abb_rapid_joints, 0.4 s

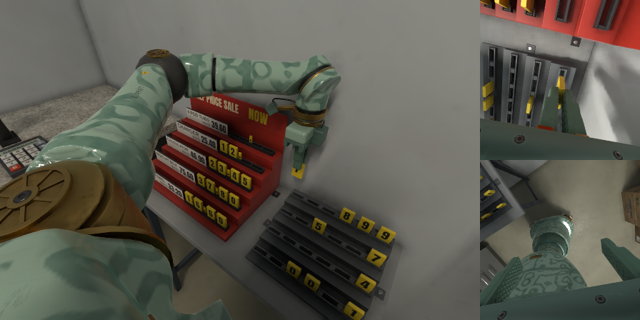R joints 135 41 -80 117 -96 133 -144, 313 -153 427, 0 0 -100, 0 -100 0, 110. L joints 107 62 -101 96 -119 104 -72, 498 367 181, 1 0 -100, 96 29 1, 7. Torso joints 322. Base. Head 56 38. Camera 120 72 551, 44 65 -62, 83 -56 0
T_ROB_R: MoveAbsJ [135.0,40.7,-79.9,117.0,-96.5,133.0,-144.0], vmax, fine, tool0;
T_ROB_R: g_MoveTo 110.0;
T_ROB_L: MoveAbsJ [106.7,61.5,-100.8,95.8,-119.1,104.4,-71.9], vmax, fine, tool0;
T_ROB_L: g_MoveTo 6.9;
Set_torso [322.4];
Set_base [0.0,0.0,0.0];
Set_head [56.1,38.3];

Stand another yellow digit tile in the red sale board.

T_ROB_R: MoveAbsJ [135.0,40.6,-79.9,117.0,-96.5,133.0,-144.0], vmax, fine, tool0;
T_ROB_L: MoveAbsJ [114.6,74.1,-103.3,96.3,-122.4,113.0,-88.2], vmax, fine, tool0;
T_ROB_L: g_MoveTo 0.0;
Set_base [0.0,-0.1,0.0];
Set_head [56.0,38.3];
